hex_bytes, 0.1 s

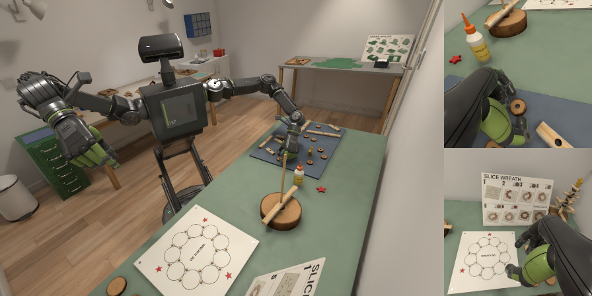R -303 293 431, 38 90 19, 47 -1 -88, 18, tips 15 23 124, 15 70 125, 6 43 75, -10 40 66, -21 39 60. L 229 655 859, -46 89 1, 3 1 100, 24, tips 16 -20 107, 17 -74 108, 6 -43 74, -10 -40 66, -22 -39 60. Base. Camera 671, -5 55 84, 100 9 0

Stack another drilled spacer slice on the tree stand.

800800800800800800D058008008008008008008008008008008008008008008007EC7FA828800800800C19800800800800800800800800800800800800800800800800800800
